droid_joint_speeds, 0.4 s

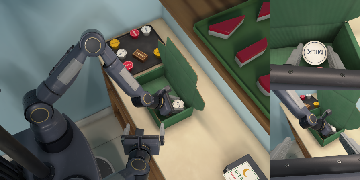R joints -3 -8 -2 129 53 38 74, 389 -97 285, 47 72 -50, 87 -49 10, 110. L joints -1 59 18 100 38 -37 119, 628 35 32, 77 -15 -62, -20 -98 0, 52. Torso joints 522. Base. Camera 230 -465 1194, 18 49 -85, 90 -44 -6

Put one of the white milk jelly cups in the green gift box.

[0.00, 0.00, 0.00, 0.00, 0.00, 0.00, 0.00, 0.00, 0.00, 0.00, 0.00, 0.00, 0.00, 0.00, 0.00, 0.39, 0.000, 0.000, 0.000, 0.000]
